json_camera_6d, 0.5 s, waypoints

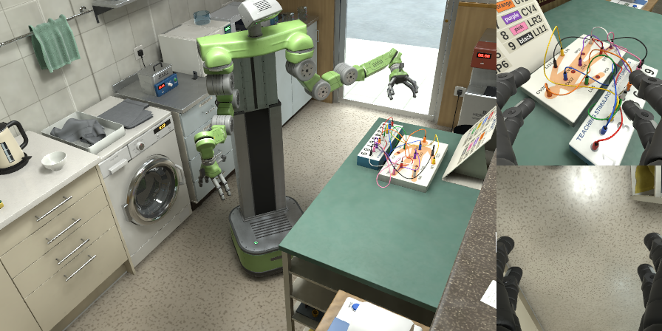R -150 103 1975, 12 80 59, 70 36 -61, 126, tips 18 -74 147, 18 74 147, -18 74 147, -18 -74 147. L 781 -358 2235, 5 86 -50, -100 8 4, 100, tips 19 58 147, 18 -58 147, -18 -58 147, -18 58 147. Base. Camera 2111, -9 -81 -57
{"right": {"position": [-0.150, 0.103, 1.975], "rotation": [0.702, -0.489, 0.518, 0.703, 0.357, -0.615], "gripper": 0.126, "thumb": [0.018, -0.074, 0.147], "index": [0.018, 0.074, 0.147], "middle": [-0.018, 0.074, 0.147], "ring": [-0.018, -0.074, 0.147]}, "left": {"position": [0.781, -0.358, 2.235], "rotation": [-0.077, -0.496, -0.865, -0.996, 0.083, 0.041], "gripper": 0.100, "thumb": [0.019, 0.058, 0.147], "index": [0.018, -0.058, 0.147], "middle": [-0.018, -0.058, 0.147], "ring": [-0.018, 0.058, 0.147]}, "base": [0.000, 0.000, 0.000]}

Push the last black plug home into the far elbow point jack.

{"done": true}
